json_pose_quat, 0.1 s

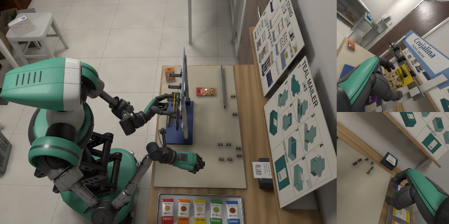R 626 -177 940, 25 0 -97, 97 -1 25, 30, tips 15 24 125, 23 69 125, 7 69 125, -10 40 66, -21 39 59. L 537 61 1058, 100 -1 0, -1 -100 2, 65, tips 15 -6 124, 24 -87 126, 7 -87 125, -10 -41 66, -21 -39 59. Base. Camera 627 -689 2079, -9 57 -82, 100 5 -7
{"right": {"position": [0.626, -0.177, 0.940], "rotation": [0.088, 0.705, 0.697, 0.090], "gripper": 0.030, "thumb": [0.015, 0.024, 0.125], "index": [0.023, 0.069, 0.125], "middle": [0.007, 0.069, 0.125], "ring": [-0.010, 0.040, 0.066], "little": [-0.021, 0.039, 0.059]}, "left": {"position": [0.537, 0.061, 1.058], "rotation": [0.009, 0.708, 0.002, 0.706], "gripper": 0.065, "thumb": [0.015, -0.006, 0.124], "index": [0.024, -0.087, 0.126], "middle": [0.007, -0.087, 0.125], "ring": [-0.010, -0.041, 0.066], "little": [-0.021, -0.039, 0.059]}, "base": [0.000, 0.000, 0.000]}

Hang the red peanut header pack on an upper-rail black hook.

{"right": {"position": [0.625, -0.176, 0.940], "middle": [0.007, 0.069, 0.126]}, "left": {"position": [0.520, 0.061, 1.059], "gripper": 0.066, "ring": [-0.010, -0.040, 0.066], "little": [-0.021, -0.039, 0.060]}}
